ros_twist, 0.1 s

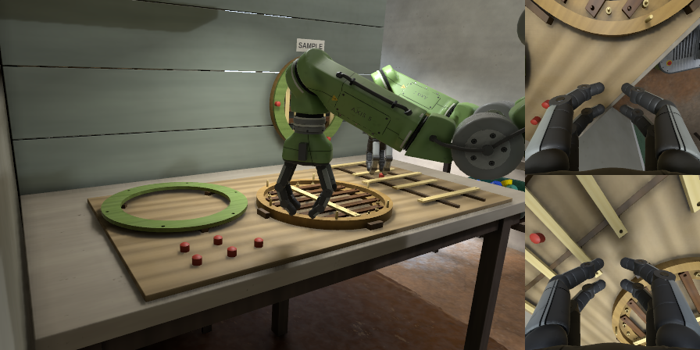R 363 -440 75, 0 0 -100, -1 100 0, 23, tips 18 -19 146, 18 19 146, -18 20 146, -18 -19 146. L 595 -10 92, 0 0 -100, -97 25 0, 24, tips 18 20 147, 18 -20 146, -18 -19 146, -18 20 146. Base. Camera 636 739 350, 6 -97 -25, -100 -7 3

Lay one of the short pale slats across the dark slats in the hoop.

right_twist: {linear: {x: -0.189, y: -0.103, z: -0.003}, angular: {x: 0.03, y: -0.03, z: 0.68}}
right_gripper: {position: 0.022}
right_thumb: {thumb_x: 0.000, thumb_y: 0.000, thumb_z: 0.000}
right_index: {index_x: 0.000, index_y: 0.000, index_z: 0.000}
right_middle: {middle_x: 0.000, middle_y: 0.000, middle_z: 0.000}
right_ring: {ring_x: 0.000, ring_y: 0.000, ring_z: 0.000}
left_twist: {linear: {x: -0.011, y: 0.021, z: -0.001}, angular: {x: 0.00, y: 0.00, z: 0.00}}
left_gripper: {position: 0.024}
left_thumb: {thumb_x: 0.000, thumb_y: 0.000, thumb_z: 0.000}
left_index: {index_x: 0.000, index_y: 0.000, index_z: 0.000}
left_middle: {middle_x: 0.000, middle_y: 0.000, middle_z: 0.000}
left_ring: {ring_x: 0.000, ring_y: 0.000, ring_z: 0.000}
cmd_vel: {linear: {x: 0.000, y: 0.000}, angular: {z: 0.00}}
